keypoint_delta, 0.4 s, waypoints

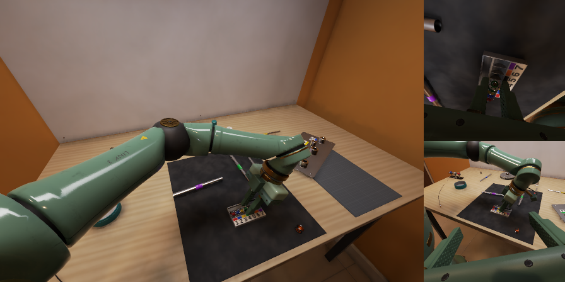R 285 254 51, -67 35 65, 63 -19 75, 110. L 107 445 281, -41 90 -15, 34 -1 -94, 20. Base. Camera 471, 0 59 81, 100 0 0

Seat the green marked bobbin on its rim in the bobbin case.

L500500499499501505502501497 B500500500
